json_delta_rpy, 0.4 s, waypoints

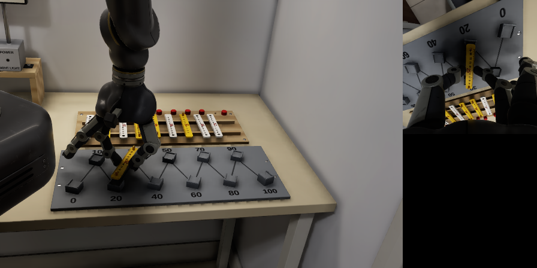R 426 12 40, -1 3 -100, -25 97 3, 15, tips 0 -20 176, 30 111 168, 0 18 178, -30 111 168. Camera -144 -406 520, 79 35 -50, 45 -89 10

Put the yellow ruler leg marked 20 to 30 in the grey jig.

{"arm": {"position": {"x": -1.3, "y": -0.5, "z": -5.4}, "rotation": {"roll": -0.1, "pitch": -0.5, "yaw": -0.5}, "grip": 0.00, "thumb": {"thumb_x": 0.0, "thumb_y": 1.7, "thumb_z": -1.0}, "index": {"index_x": 0.0, "index_y": -0.1, "index_z": 0.1}, "middle": {"middle_x": 0.0, "middle_y": -4.3, "middle_z": -1.4}, "ring": {"ring_x": 0.0, "ring_y": -0.1, "ring_z": 0.1}}}
